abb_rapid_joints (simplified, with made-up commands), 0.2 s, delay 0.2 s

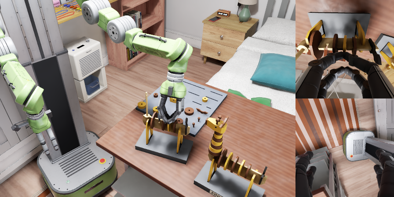R joints 2 -35 95 29 135 128 -47, 387 -195 93, -23 0 -97, -97 1 23, 126, tips 18 -74 147, 18 74 147, -18 74 147, -18 -74 147. L joints 6 49 15 33 53 -109 -121, 712 193 188, 17 -32 -93, 88 47 0, 0, tips 18 3 146, 18 -8 146, -18 -6 147, -18 6 147. Torso joints 799. Base. Camera 1234 -314 855, -62 48 -62, 63 78 -3
T_ROB_R: MoveAbsJ [1.9,-34.8,94.8,28.5,134.9,127.7,-47.2], v10, fine, tool0;
T_ROB_R: g_MoveTo 126.1;
T_ROB_R: Set_thumb [18.4,-73.9,146.6];
T_ROB_R: Set_index [18.4,73.7,146.7];
T_ROB_R: Set_middle [-18.4,73.7,146.7];
T_ROB_R: Set_ring [-18.4,-73.7,146.6];
T_ROB_L: MoveAbsJ [5.6,49.1,15.4,33.0,53.5,-108.8,-121.3], v10, fine, tool0;
T_ROB_L: g_MoveTo 0.0;
T_ROB_L: Set_thumb [17.9,2.8,145.8];
T_ROB_L: Set_index [18.4,-8.1,146.4];
T_ROB_L: Set_middle [-18.4,-5.5,147.1];
T_ROB_L: Set_ring [-18.4,6.0,147.2];
Set_torso [798.8];
Set_base [0.0,0.0,0.0];

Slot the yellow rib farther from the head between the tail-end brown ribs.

T_ROB_R: MoveAbsJ [1.9,-34.8,94.9,28.5,134.8,127.8,-47.2], v10, fine, tool0;
T_ROB_R: Set_thumb [18.4,-73.8,146.7];
T_ROB_R: Set_index [18.4,73.6,146.7];
T_ROB_R: Set_middle [-18.4,73.6,146.7];
T_ROB_R: Set_ring [-18.4,-73.2,147.2];
T_ROB_L: MoveAbsJ [5.8,49.1,16.2,32.8,54.2,-110.2,-120.5], v20, fine, tool0;
T_ROB_L: Set_thumb [18.8,2.2,145.0];
T_ROB_L: Set_index [18.4,-3.4,144.6];
T_ROB_L: Set_middle [-18.4,-0.5,144.1];
T_ROB_L: Set_ring [-18.4,0.0,144.2];
Set_base [0.0,-0.1,0.0];
